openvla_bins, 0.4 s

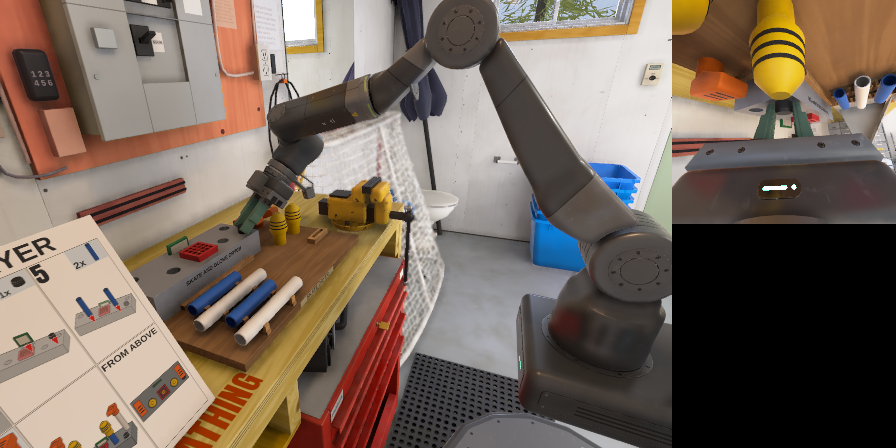R -198 3 749, -56 82 -10, 59 30 -75, 24. Base. Camera 376, -3 -92 -39

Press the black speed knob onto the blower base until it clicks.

128 128 128 128 128 128 88 128 128 128
